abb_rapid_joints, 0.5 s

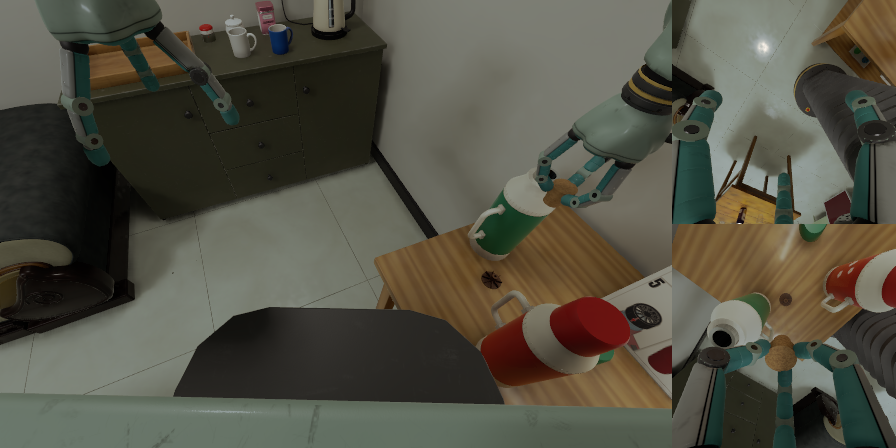R joints 91 66 -72 115 -133 136 56, 412 -353 315, 0 0 -100, -54 84 0, 28, tips 0 -26 146, 16 11 145, -17 11 146. L joints 120 45 -86 110 -110 134 -69, 398 216 450, 0 0 -100, 0 -100 0, 142, tips 0 82 147, 71 -41 147, -71 -41 147. Torso joints 411. Base. Camera 98 1 655, 57 1 -82, 2 -100 0
T_ROB_R: MoveAbsJ [90.7,65.8,-71.6,114.7,-132.6,136.2,56.4], vmax, fine, tool0;
T_ROB_R: g_MoveTo 28.0;
T_ROB_R: Set_thumb [0.0,-25.7,145.6];
T_ROB_R: Set_index [16.5,10.7,145.2];
T_ROB_R: Set_middle [-17.3,11.4,146.0];
T_ROB_L: MoveAbsJ [120.5,45.3,-85.9,110.4,-109.6,133.9,-69.3], vmax, fine, tool0;
T_ROB_L: g_MoveTo 142.1;
T_ROB_L: Set_thumb [0.0,82.0,146.6];
T_ROB_L: Set_index [71.1,-41.0,146.5];
T_ROB_L: Set_middle [-71.1,-41.0,146.5];
Set_torso [410.9];
Set_base [0.0,0.0,0.0];

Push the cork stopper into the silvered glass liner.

T_ROB_R: MoveAbsJ [93.7,59.7,-77.7,93.1,-136.3,133.2,42.4], vmax, fine, tool0;
T_ROB_R: g_MoveTo 13.3;
T_ROB_R: Set_thumb [0.0,7.6,125.7];
T_ROB_R: Set_index [-21.5,-12.5,110.9];
T_ROB_R: Set_middle [21.9,-13.0,110.5];
T_ROB_L: MoveAbsJ [120.5,45.4,-85.8,110.5,-109.6,133.9,-69.3], vmax, fine, tool0;
Set_base [-0.1,-0.2,0.0];
